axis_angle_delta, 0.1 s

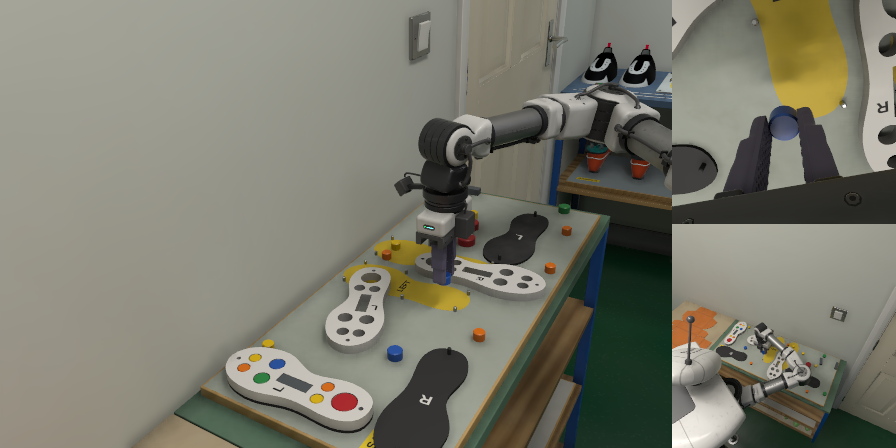R 583 237 88, -1 0 -100, 42 -91 0, 22. Base. Camera -97 833 623, 78 -45 -44, -53 -85 -5

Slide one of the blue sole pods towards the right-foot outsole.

position: -2.2 3.8 -0.9; rotation: -0.85 -0.34 0.40 0.1; gripper: 1.2
base: 0.0 0.0 0.0
